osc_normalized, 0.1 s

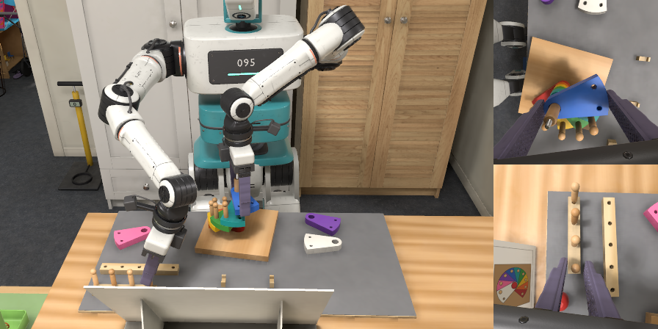R 585 -263 870, -9 -34 -94, -97 26 0, 27. L 424 -41 951, -1 1 -100, 99 14 -1, 96. Base. Camera 1426 -102 1681, -84 7 -53, 9 100 -1

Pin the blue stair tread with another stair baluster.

[0.000, 0.000, 0.000, 0.000, 0.000, 0.000, 1.00, 0.000, 0.000, -0.027, 0.020, 0.006, 0.000, -0.35, 0.000, 0.000, 0.000]
